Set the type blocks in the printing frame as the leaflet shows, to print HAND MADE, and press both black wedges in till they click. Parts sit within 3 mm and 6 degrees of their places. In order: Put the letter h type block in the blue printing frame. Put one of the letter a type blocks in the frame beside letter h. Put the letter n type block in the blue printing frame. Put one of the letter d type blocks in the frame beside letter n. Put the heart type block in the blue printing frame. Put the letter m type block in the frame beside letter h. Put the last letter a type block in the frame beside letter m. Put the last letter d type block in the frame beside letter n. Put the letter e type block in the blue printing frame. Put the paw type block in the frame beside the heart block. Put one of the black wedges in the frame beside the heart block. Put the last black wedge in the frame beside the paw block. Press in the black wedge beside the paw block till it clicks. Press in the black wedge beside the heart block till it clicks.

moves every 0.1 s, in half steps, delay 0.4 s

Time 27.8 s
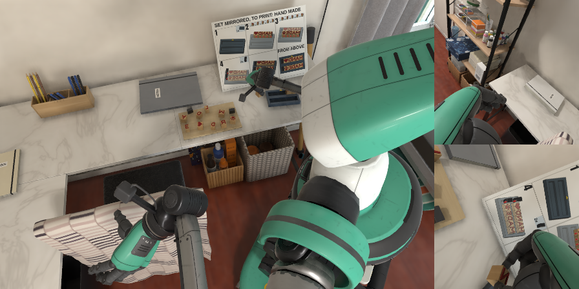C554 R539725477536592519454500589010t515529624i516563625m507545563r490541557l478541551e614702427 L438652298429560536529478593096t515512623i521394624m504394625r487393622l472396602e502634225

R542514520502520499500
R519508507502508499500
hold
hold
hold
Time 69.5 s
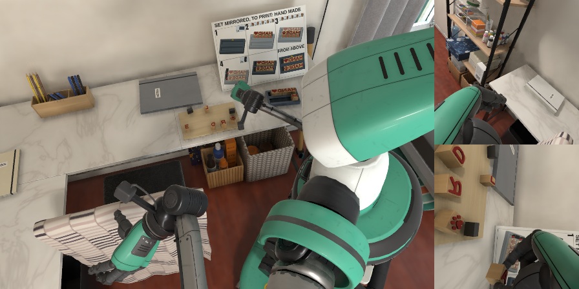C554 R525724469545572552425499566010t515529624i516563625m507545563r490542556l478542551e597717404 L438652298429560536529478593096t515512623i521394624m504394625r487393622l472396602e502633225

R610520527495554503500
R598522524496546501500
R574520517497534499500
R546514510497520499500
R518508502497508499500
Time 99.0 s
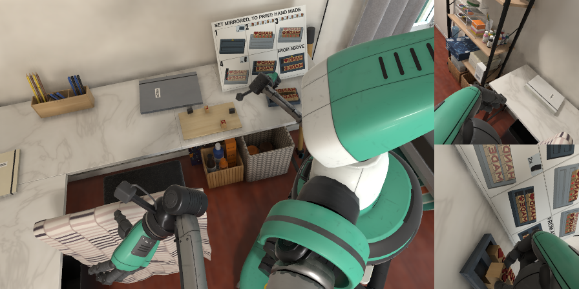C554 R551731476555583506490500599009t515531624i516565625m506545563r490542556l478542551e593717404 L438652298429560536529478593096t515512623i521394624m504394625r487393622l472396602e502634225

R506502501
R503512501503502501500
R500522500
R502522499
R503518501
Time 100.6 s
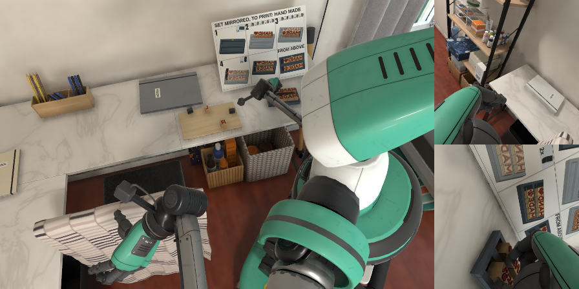C554 R553737477556583507491498600009t516532624i516566625m506545563r490543556l478542551e595718402 L438652298429560536529478593096t515512623i521394624m504394625r487393622l472396602e502634225

R501492497t500498500i500502500
R499484498
R494464499500496500500
R488448496500488500500t500499500m500500501
R469456487499468498500t500497501i500499500m500499505r500500503l500499501
R453474481499450498500t500496501m500499506r500498506l501498505e526496507
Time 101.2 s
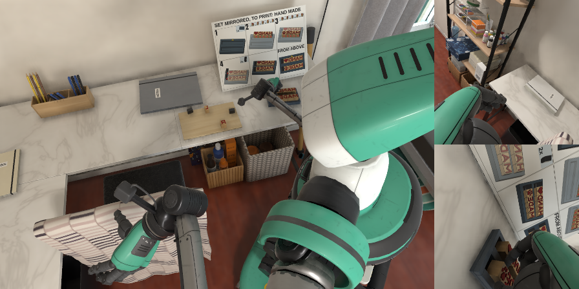C554 R553736476556583507491498600013t516529624i515569626m506545563r490543556l478542551e595718402 L438652298429560536529478593096t515512623i521394624m504394625r487393622l472396602e502634225

R445488479499444498500i499500500m500500506r500499504l500498504
R444494477500442500500m500500503r500498506l500499503
R444498477500440500500m500500502r500498504l500499505
R445500479500440500500t499499500m500500502
R446500481500440500500r500500502
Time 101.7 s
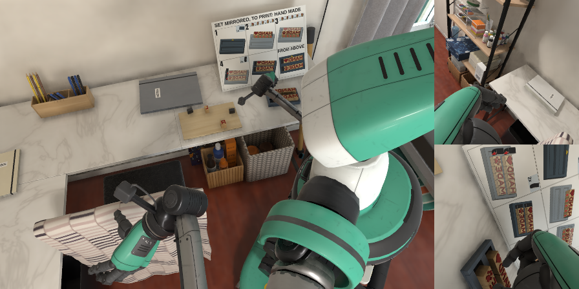C554 R545726474552582521464499593016t516526625i516569626m507544568r490542560l479540554e599717404 L438652298429560536529478593096t515512623i521394624m504394625r487393622l472396602e502633225

R446500481498440501500m500500502
R446500481498440501500m500500502
R446502481500440500500
R446506481500440500500m500500502
R447510482498440501500
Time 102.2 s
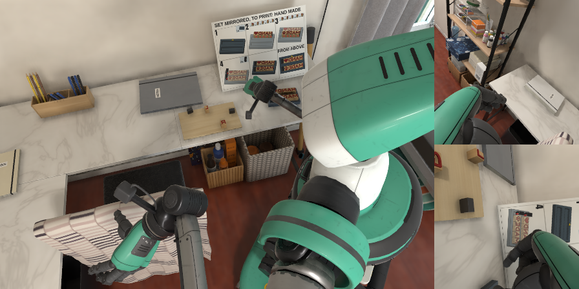C554 R529726469534582546420499560018t515524625i515569626m507544571r490540565l478539559e607715406 L438652298429560536529478593096t515512623i521394624m504394625r487393622l472396602e502633225

R448518484498440501500
R449522486500444500500
R459522489500454500500
R471518493498466501500
R483510497498482501500
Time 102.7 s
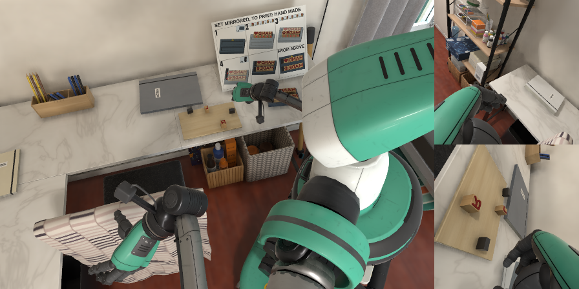C554 R513727464505582557400500509018t515524625i515569626m507544574r490540566l478539560e613710416 L438652298429560536529478593096t515512623i521394624m504394625r487393622l472396602e502633225

R494504499499494503500
R500500500499498503500
hold
hold
hold
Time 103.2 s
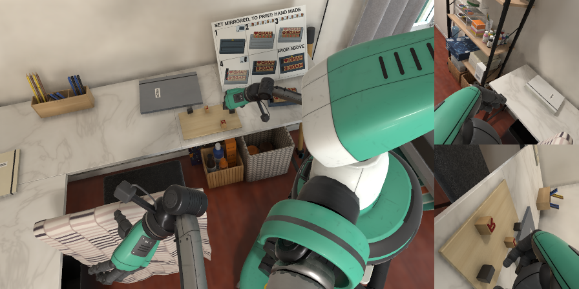C554 R504732462488582556403501478018t515524625i515569626m507544574r490540566l478539560e613706422 L438652298429560536529478593096t515512623i521394624m504394625r487393622l472396602e502633225

hold
R501508502500498500500
R502516503500496500500
R502520503500496500500
R501522502
R500518500
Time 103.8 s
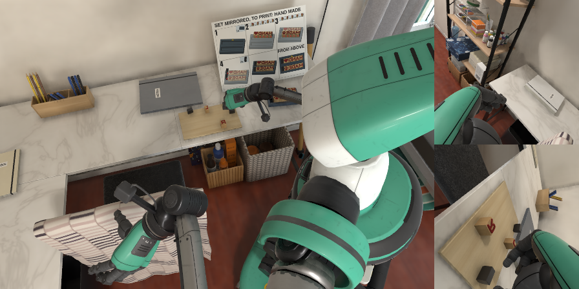C554 R505733462486582556403500476018t515524625i515569626m507544574r490540566l478539560e614706422 L438652298429560536529478593096t515512623i521394624m504394625r487393622l472396602e502633225

R500514500
hold
R500502500
hold
hold
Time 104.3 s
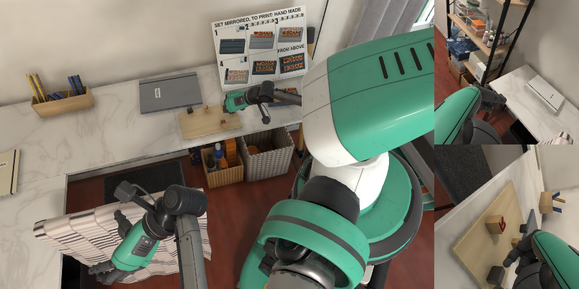C554 R505738462485582556403500475018t515524625i515569626m507544574r490540566l478539560e615706421 L438652298429560536529478593096t515512623i521394624m504394625r487393622l472396602e502633225

Rt500506500i500494500
hold
Rt500506500i500494500
Rt500501500i500498500
Rt501505498i501494498r500500499
Rt501509497i502490497m500500497r500500497l501501498
Rt501512496i502488496
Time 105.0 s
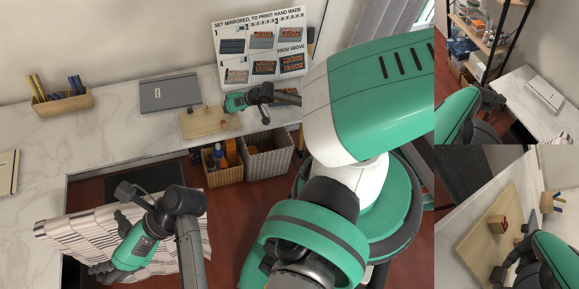C554 R505738462485582556403500475011t515528625i515565626m507544574r490540566l478539560e615706421 L438652298429560536529478593096t515512623i521394624m504394625r487393622l472396602e502633225

Rt501512497m500500497r500500497l501501497
R502486499m500500497r500500497
R502460499m500500497r500500497l500500498
R509444506500510500500m500500497r500500497l500500498
R522446514500530500500
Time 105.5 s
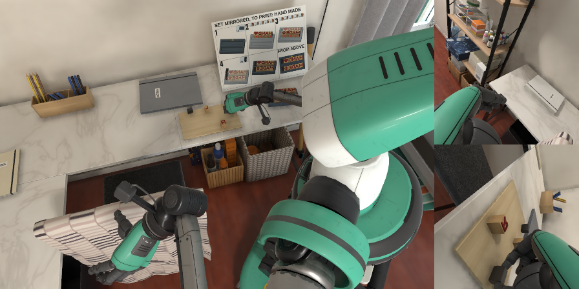C554 R505738462485582556403500475009t515529624i515563625m507544571r490540563l479540558e615706421 L438652298429560536529478593096t515512623i521394624m504394625r487393622l472396602e502633225

R532460519499544498500m500500497r500501497l500501498
R537476523500552500500
R539490526500556500500m500500497l500501498
R542498527500556500500m500500497r499501498l500501498
R542498527502556499500
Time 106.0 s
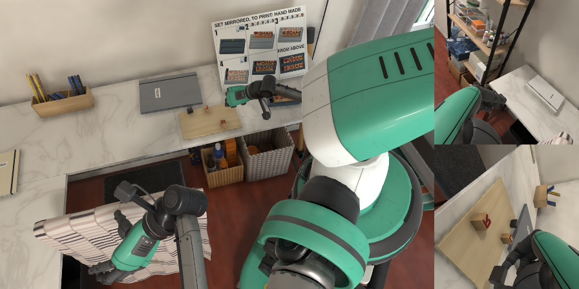C554 R508727464493582557401500489010t515529624i515563625m507544567r490540559l479540554e613707421 L438652298429560536529478593096t515512623i521394624m504394625r487393622l472396602e502633225

R541498528502556499500
R539500526502556499500m499501499r500502499
R542500527501556497500
R542500530499556498500
R542500530500556500500
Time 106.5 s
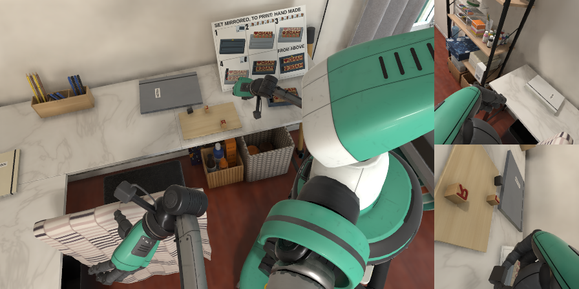C554 R520725471522582553408499539010t515529624i515563625m507544563r490542556l478542551e607712413 L438652298429560536529478593096t515512623i521394624m504394625r487393622l472396602e502633225

R542504530502556499500
R543508529502556499500
R543512529502554499500
R542518530501554497500
R538518528499548498500
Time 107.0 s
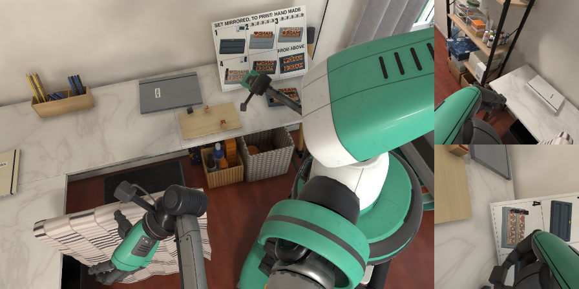C554 R533725478545582535439500579010t515529624i515563625m506545562r490543556l478542551e597714411 L438652298429560536529478593096t515512623i521394624m504394625r487393622l472396602e502633225

R529516522500536500500
R518512512502522499500
R508504504502510499500
hold
hold
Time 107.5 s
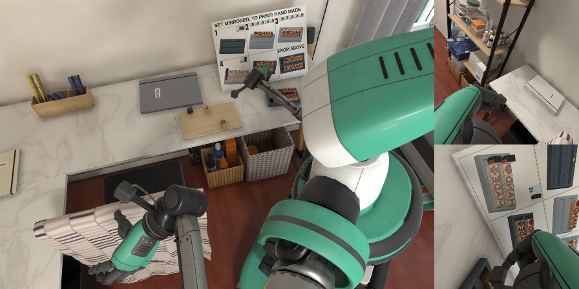C554 R544729485556582510482500598010t515529624i515563625m506545562r490543556l478542551e589714412 L438652298429560536529478593096t515512623i521394624m504394625r487393622l472396602e502633225

hold
R501504504499502498500
R502508506497504499500
R501514504
R500518500500502500500
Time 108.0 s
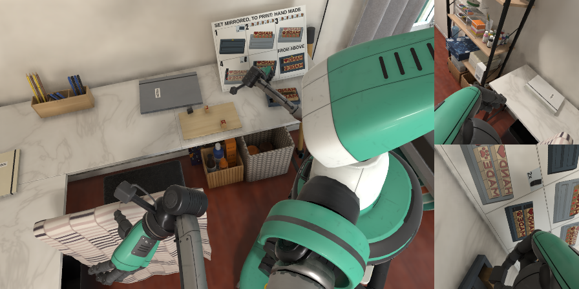C554 R546730486557582506489500599010t515529624i515563625m506545562r490543556l478542551e588714413 L438652298429560536529478593096t515512623i521394624m504394625r487393622l472396602e502633225

R504516499
R507512500
R506510501
R503508501
R500510500
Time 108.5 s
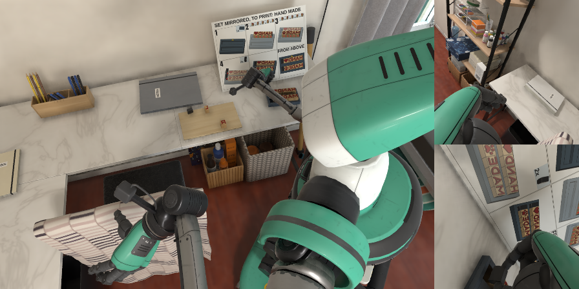C554 R546734487558582504492501600010t515529624i515563625m506545562r490543556l478542551e587714412 L438652298429560536529478593096t515512623i521394624m504394625r487393622l472396602e502633225

R500510500
R500510500
R502510499t504511497
hold
R502508499
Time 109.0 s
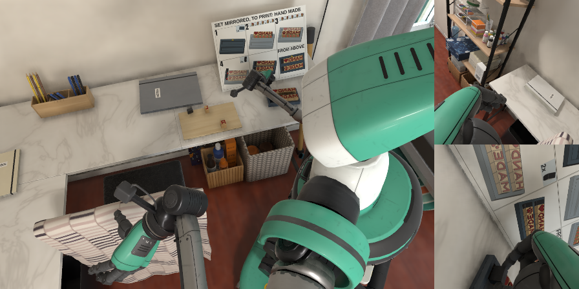C554 R547736487558582504492501600010t514530624i515563625m506545562r490543556l478542551e588714412 L438652298429560536529478593096t515512623i521394624m504394625r487393622l472396602e502633225

hold
hold
R501500497503500501500
R501494497507502500500
R501494497513502498500
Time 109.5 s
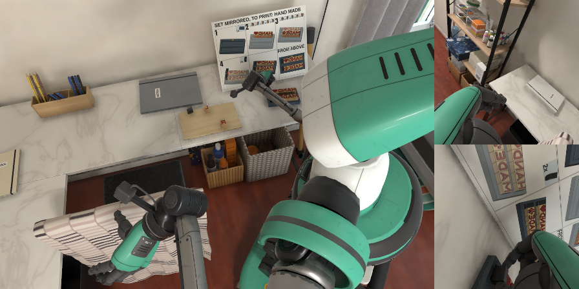C554 R547737487558582504492500600009t513531623i515564625m506545562r490543556l478542551e588714412 L438652297429560536529478593096t515512623i521394624m504394625r487393622l472396602e502633225

R499494496516502499500
R499494496516502499500
R498496497515502497500
R499498498509502499500
hold
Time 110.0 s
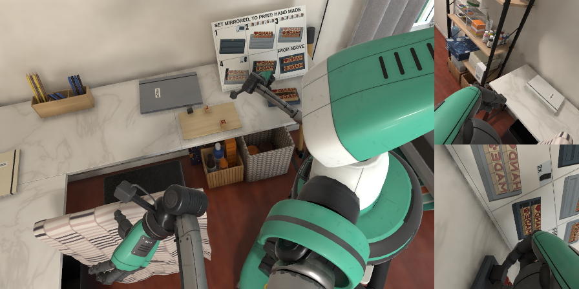C554 R547736487558581510493492599010t517530624i515564625m506545562r490543556l478542551e589715410 L438652298429560536529478593096t515512623i521394624m504394625r487393622l472396602e502633225

hold
R501498502494496499500
R501498502488492501500
R501498502487490502500
R503498501487488502500
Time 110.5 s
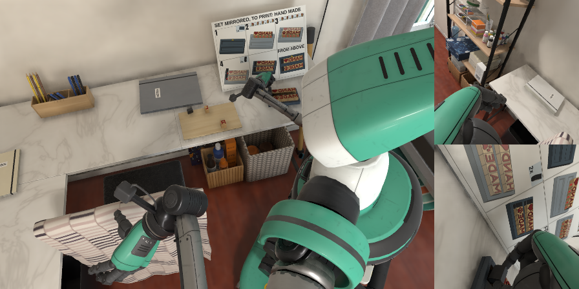C554 R547735486559579515494485599010t517530624i515564625m506545562r490543556l478542551e590715410 L438652298429560536529478593096t515512623i521394624m504394625r487393622l472396602e502633225

R503498501486488500500t500510498
R503498501486490500500
hold
hold
hold
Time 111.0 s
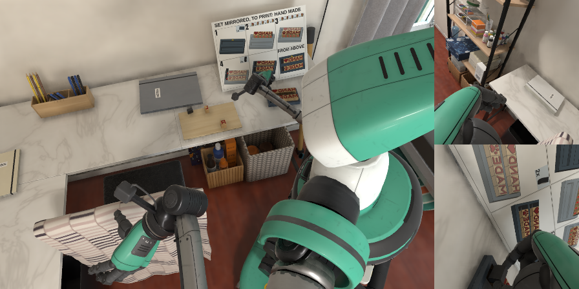C554 R547735486557581511485497599010t517530624i515564625m506545562r490543556l478542551e591715410 L438652298429560536529478593096t515512623i521394624m504394625r487393622l472396602e502633225

R499500503500502500500
R499500506500504500500
R501502504500504500500
R501504502
R500506500
R500510500t499511497
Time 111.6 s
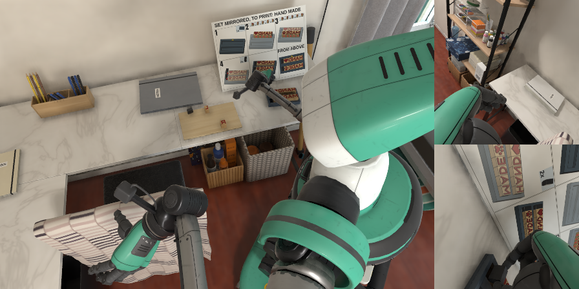C554 R547735487557582509483501599010t516530624i515564625m506545562r490543556l478542551e591714411 L438652298429560536529478593096t515512623i521394624m504394625r487393622l472396602e502633225

R500510500
R502510499
hold
hold
R500500500
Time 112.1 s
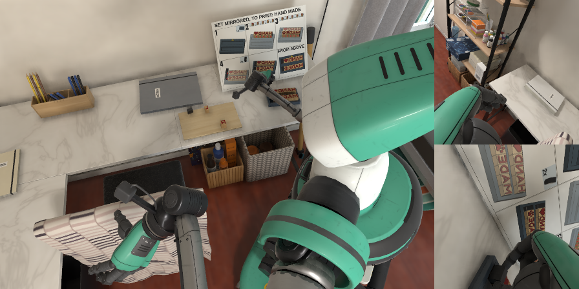C554 R547737487557582508485501599010t516530624i515564625m506545562r490543556l478542551e590715411 L438652298429560536529478593096t515512623i521394624m504394625r487393622l472396602e502633225

hold
Rt500508498i501491498
R500498500t500503499i500497499
R501496502t500499500i500501500
Rt500499500i500501500
R499496503t500498500i500502500
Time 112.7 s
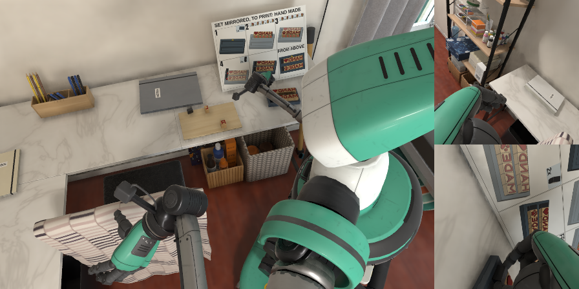C554 R547738487557582508485501599010t515530624i515564625m506545562r490543556l478542551e591715411 L438652298429560536529478593096t515512623i521394624m504394625r487393622l472396602e502633225

R499492503t500498500i500502500
R500484500t500497500i500503500
R493464497500496500500t500497500i500502500m500499503r500498502l500499502
R481450493500488500500m500498507r500499504l501498503
R451458485500468500500i500501500m500499508r500498507l501498506
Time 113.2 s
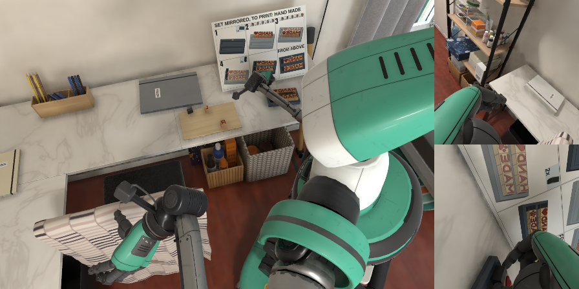C554 R547737488557582508485501599014t515527624i515567625m506545562r490543556l478542551e590714411 L438652298429560536529478593096t515512623i521394624m504394625r487393622l472396602e502633225

R424476474499450498500m500500507
R411488471499442498500m500500505r500500504l500500503e504498507
R409492472500440500500m500500502r500500502l500500502
R409496472500440500500m500500502r500500502
R411500471500440500500
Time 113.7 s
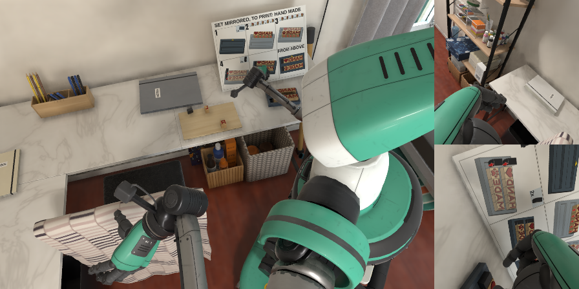C554 R537727485554581521463501593017t515524624i515570625m506543570r490541562l479539557e589714413 L438652298429560536529478593096t515512623i521394624m504394625r487393622l472396602e502633225

R411500471501440502500r500499501l500500501
R411500471501440502500r500499501
R412500473501440502500
R411502475498438501500
R411502475498438501500
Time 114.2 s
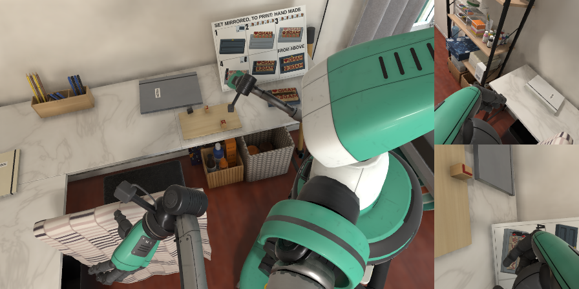C554 R512726478536580547420501559017t515524624i515570625m506543574r490541565l478539559e589713415 L438652298429560536529478593096t515512623i521394624m504394625r487393622l472396602e502634225

R411502475499440503500
R411506475499440503500
R412512477499438503500
R412518477499438503500
R416522479499442503500
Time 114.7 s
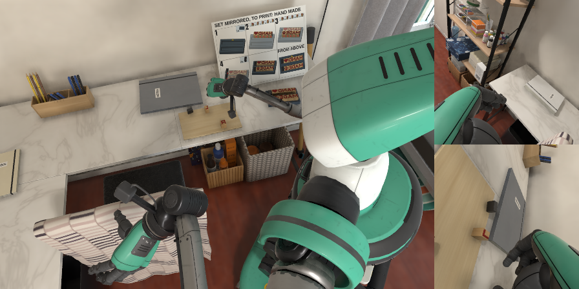C554 R486726471505580560400501507017t515524624i515570625m506543574r490540566l478539560e585709421 L438652298429560536529478593096t515512623i521394624m504394625r487393622l472396602e502633225

R431520484498452501500
R451516487498466501500
R474510493499480503500
hold
R500500500
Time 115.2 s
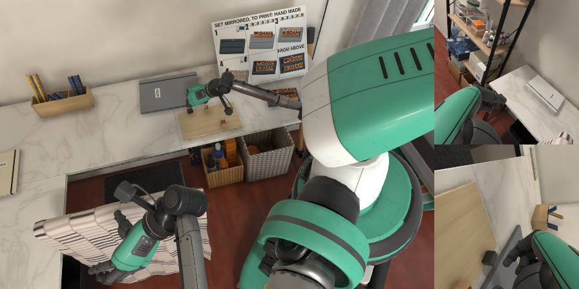C554 R463731465475580555410501456017t515524624i515570625m506543574r490540566l478539560e575701429 L438652298429560536529478593096t515512623i521394624m504394625r487393622l472396602e502633225

hold
R500502500
R501508502
R501514502
R500518500
R500520500
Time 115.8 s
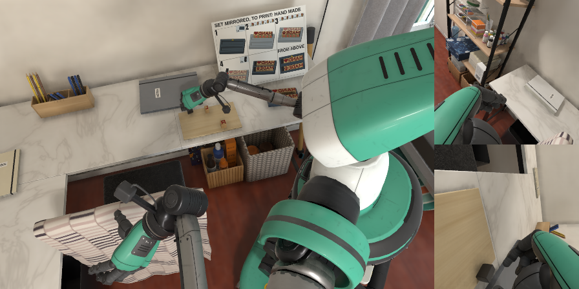C554 R459732464469580552414500449017t515524624i515570625m506543574r490540566l478539560e573700430 L438652298429560536529478593096t515512623i521394624m504394625r487393622l472396602e502633225

R500518500
R500514500
hold
R500502500
hold
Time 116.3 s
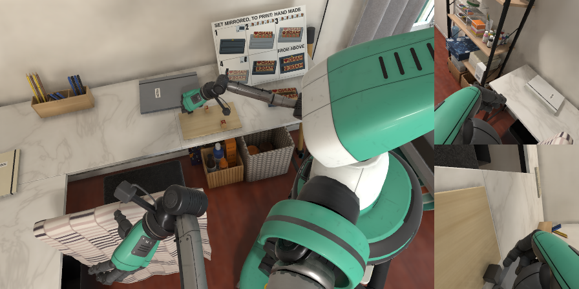C554 R459737465469580552414500449017t515524624i515570625m506543574r490540566l478539560e573701429 L438652298429560536529478593096t515512623i521394624m504394625r487393622l472396602e502633225

hold
Rt500503500i500497500
Rt500505500i500495500
Ri500495500
Rt500504500i500495500
Rt500504500i500495500
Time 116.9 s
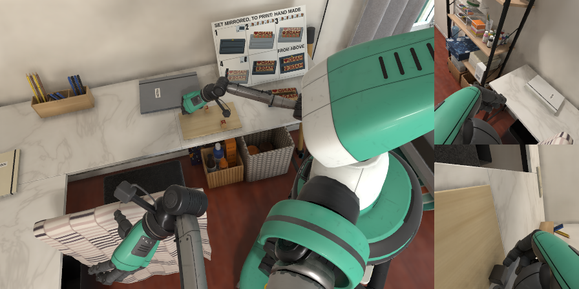C554 R459738465469580552414500449017t515525624i515569625m506543574r490540566l478539560e573701429 L438652298429560536529478593096t515512623i521394624m504394625r487393622l472396602e502633225

Rt500503499i500496499
Rt500507498i501493498m500500498r500500498l501500498
Rt501511496i502489496m500500497r500500497
R500494500t501511497m500500497r500500497l501500497
R502472499t501512497i502489497m500500497r500500497
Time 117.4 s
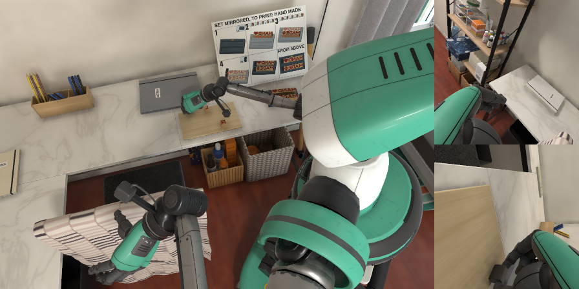C554 R459738465469580552414500449010t515529625i515565626m506543574r490540566l478539560e573701429 L438652298429560536529478593096t515512623i521394624m504394625r487393622l472396602e502633225

R508448502500498500500i501489497m500500497r500500497l501500498
R541442507500486500500m500500497r500500497l501500498
R578452512499472498500
R603470517499462498500m500500497r500501497l500500498
R614484520498458501500
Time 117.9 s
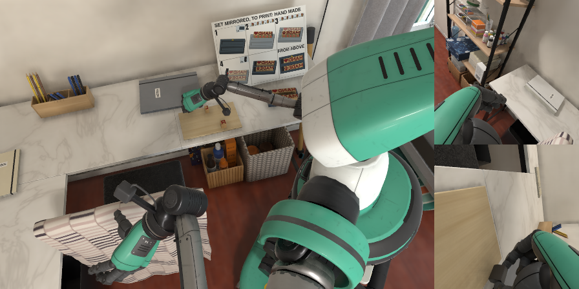C554 R460733465469580552415500448009t515530624i516564625m506543569r490540561l479539556e573700430 L438652298429560536529478593096t515512623i521394624m504394625r487393622l472396602e502633225

R616496518498458501500m500500497l500500498e592484518
R616500518499458498500
R617500520499458498500m500501498r499501499l500501499
R617500520499458498500
R617502520499458498500
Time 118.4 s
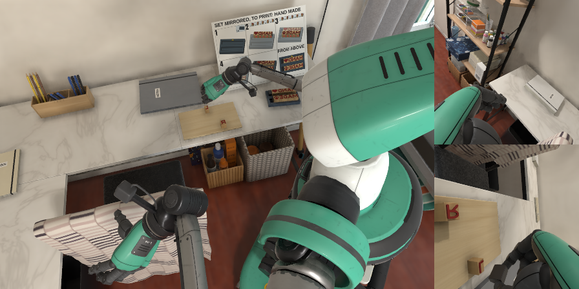C554 R486725468453579539436500423009t515530624i515564625m506544565r491541558l479539553e597696438 L438652298429560536529478593096t515512623i521394624m504394625r487393622l472396602e502633225

R615502521499458498500m500501499r500501499l500501499
R615504521499456498500
R615510521499458498500
R613516521499458498500
R606522518499460498500
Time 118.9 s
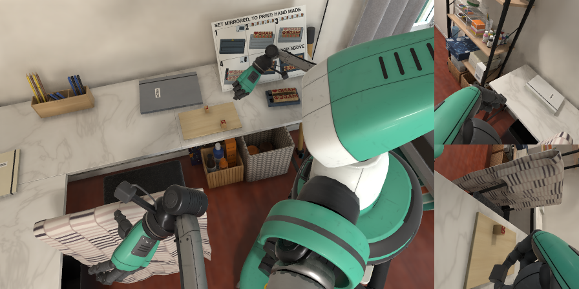C554 R517725473442579519469500405009t515530624i515564625m506545563r490542557l478541552e615689439 L438652298429560536529478593096t515512623i521394624m504394625r487393622l472396602e502633225

R588520516499468498500
R563518511499478498500
R533510507501488497500
hold
hold
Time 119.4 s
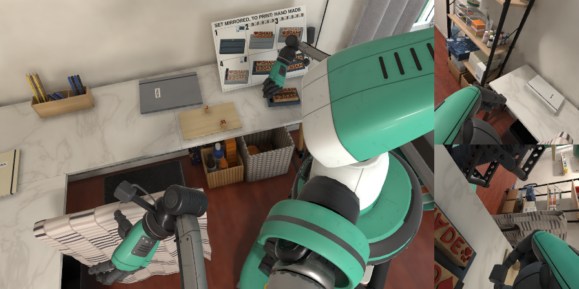C554 R545729477439579497505500400010t515530624i515564625m506545562r490542556l478541551e622683440 L438652298429560536529478593096t515512623i521394624m504394625r487393622l472396602e502633225

R500500500499500498500
hold
hold
R494506499500502500500
R490512499500504500500
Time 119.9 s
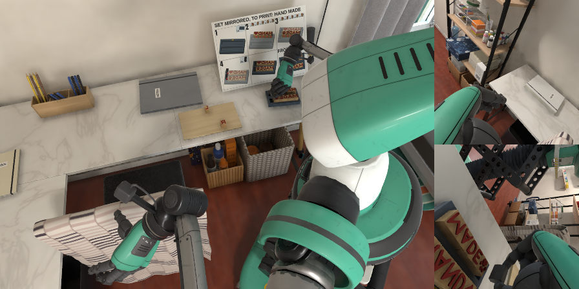C554 R549730477440580494510500401010t515530624i515564625m506545562r490542556l478541551e622683441 L438652298429560536529478593096t515512623i521394624m504394625r487393622l472396602e502634225

R494518499
R502520499
R504516499
R506510501
R504508502
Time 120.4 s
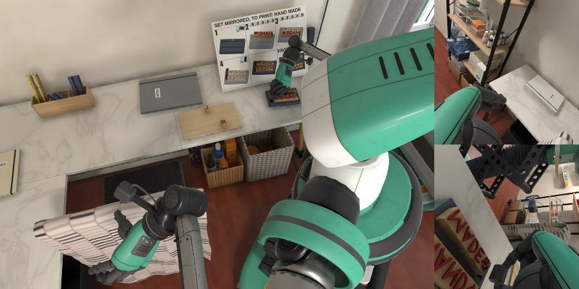C554 R548733477440580495509500400010t515530624i515564625m506545562r490542556l478541551e621684440 L438652298429560536529478593096t515512623i521394624m504394625r487393622l472396602e502634225

R500510500
R500510500
R500510500
R500508500
R500506500
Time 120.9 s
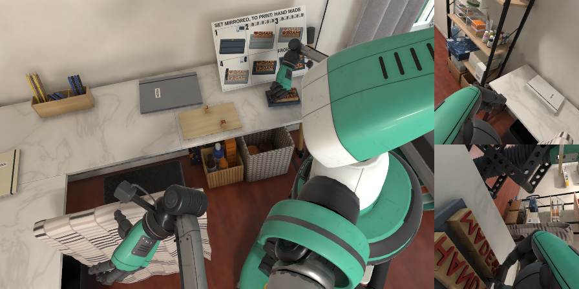C554 R548736477440580495509500400010t515530624i515564625m506545562r490542556l478541551e621685440 L438652298429560536529478593096t515512623i521394624m504394625r487393622l472396602e502634225

R500504500
hold
hold
R500500500t501505499i501494499
R499498498t501500500i500499500
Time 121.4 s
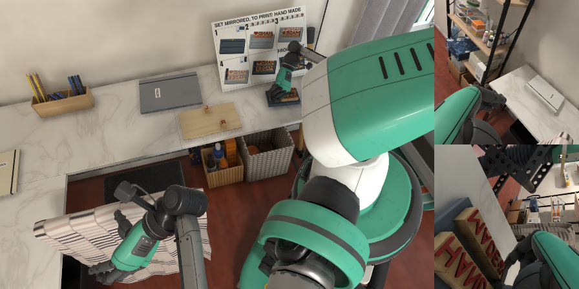C554 R548738477440580495509500400010t515530624i515564625m506545562r490542556l478541551e620685440 L438652298429560536529478593096t515512623i521394624m504394625r487393622l472396602e502634225

R501496497t500499500i500501500
R501496497t500498500i500501500
R499492498t500498500i500502500
R500488500t500498500i500503500
R503480501
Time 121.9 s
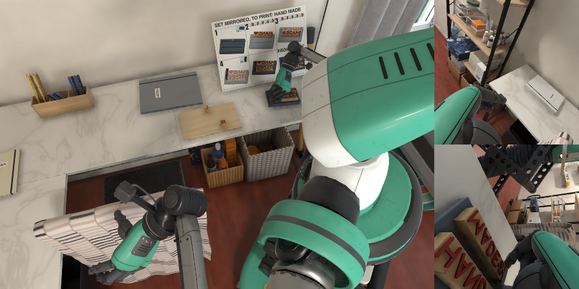C554 R549738477440580495508500400012t515528624i515565626m506545562r490542556l478541551e621685440 L438652298429560536529478593096t515512623i521394624m504394625r487393622l472396602e502634225

R504476502m500499505r500498503l501498502
R502484503t500499500m500499506r500498506l501498505
R501494502m500500506r500500505l501498505
Rm500501504r500500503
Rm500501503r500500502l500500502
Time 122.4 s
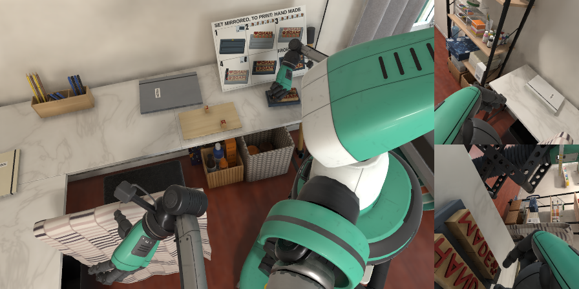C554 R549734477440580495508500400015t515526624i515568626m506545564r490542557l478541552e622684440 L438652298429560536529478593096t515512623i521394624m504394625r487393622l472396602e502634225

Rt500502500i500496500m500499505r500499504l500500503
Rt500505500i500494500
Ri500494500
Rt500504500i500493500
Rt501504500i501494500
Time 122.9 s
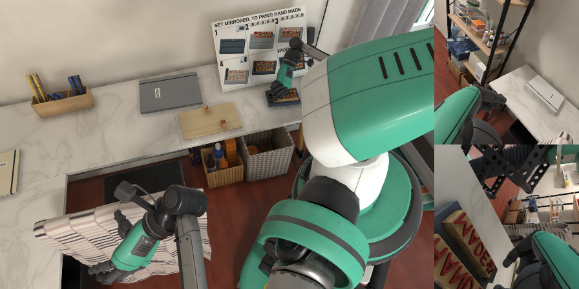C554 R549734477440580495508500400015t515526624i515568626m507545572r490540564l479539558e622684440 L438652298429560536529478593096t515512623i521394624m504394625r487393622l472396602e502634225

Rt500504500i501493500
Rt500504500i501493500
Rt500504500i501493499
Rt500504500
Rt500504500
